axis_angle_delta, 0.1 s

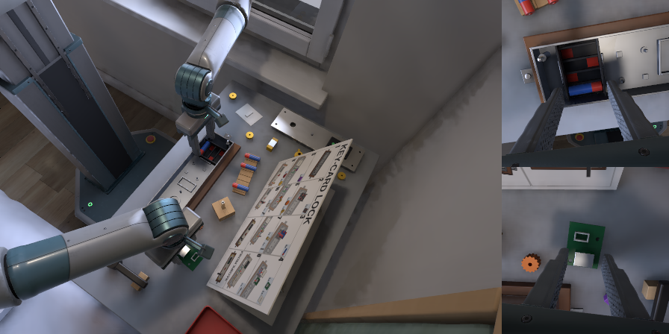R 507 -188 42, 0 0 -100, -10 -99 0, 46. L 367 94 64, 0 0 -100, -2 -100 0, 59. Base. Camera 704 -260 852, -20 41 -89, 85 52 5

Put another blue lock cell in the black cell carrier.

right position: 0.0 0.0 0.0
left position: 3.1 -0.9 0.9; rotation: 0.00 0.00 -1.00 15.1
base: 0.0 0.0 0.0
